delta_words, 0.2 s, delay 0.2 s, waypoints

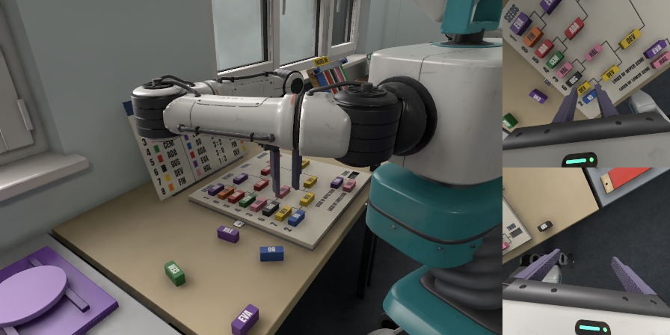R 585 314 991, 0 100 0, 95 0 30, 128. L 74 398 713, 1 100 1, 94 -1 35, 43. Base. Camera 488, -2 43 90, 100 4 0

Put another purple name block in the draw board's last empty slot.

R up 1 tipaway 0 L left 92 down 6 near 52 ccw 26 B500500500
